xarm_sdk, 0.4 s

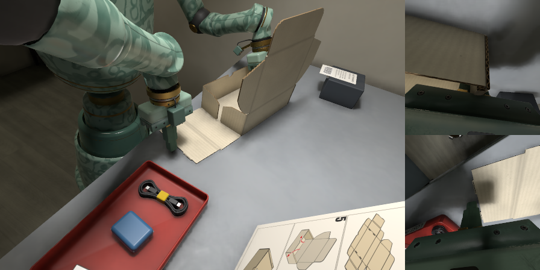R 362 -222 836, 18 -9 -98, 44 90 0, 0. L 536 148 842, 42 -20 -88, 44 90 0, 9. Base. Camera 531 -589 1263, -18 70 -69, 93 35 10
right.set_servo_cartesian([361.8, -222.2, 836.2, -179.7, 11.9, 153.9])
right.set_gripper_position(0)
left.set_servo_cartesian([535.6, 147.5, 842.4, 179.8, 27.9, 154.0])
left.set_gripper_position(70)
base.move(0.0, 0.0, 0.0)

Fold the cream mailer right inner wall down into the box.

right.set_servo_cartesian([364.1, -220.6, 827.6, -179.7, 11.8, 153.8])
left.set_servo_cartesian([538.3, 148.3, 830.2, 179.7, 29.7, 153.6])
left.set_gripper_position(0)
base.move(-0.2, 0.0, 0.0)
